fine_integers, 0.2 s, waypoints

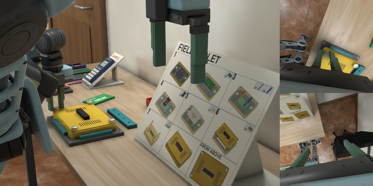R 364 -404 1102, -1 -1 -100, 0 -100 1, 110. L 350 343 812, -1 1 -100, 98 20 -1, 25. Base. Camera 21 -1011 1283, 40 87 -31, 90 -43 -3
36448,-40391,110161,31360,-24,-125,11000,34992,34273,81224,-19792,-24257,-1,2461,0,0,0

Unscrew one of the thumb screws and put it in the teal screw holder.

36480,-40392,110085,31415,-13,21,11000,34992,34273,81024,-19854,-24209,-37,2461,3,-13,-3
